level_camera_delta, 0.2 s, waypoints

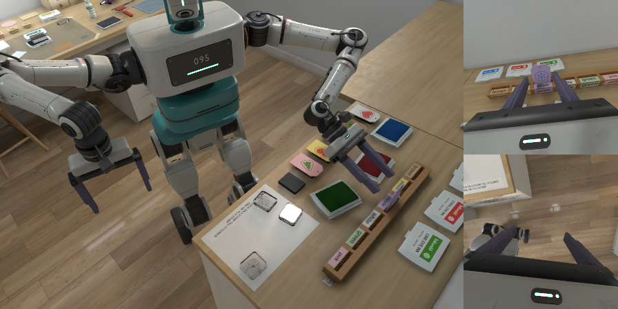R -334 667 504, 0 100 0, -89 0 -45, 128. L 357 741 571, 62 43 -66, -73 -1 -69, 65. Base. Camera 834, -6 73 69, 100 8 0

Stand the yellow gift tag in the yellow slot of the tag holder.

R501501500 L472512555537500536503 B500500500
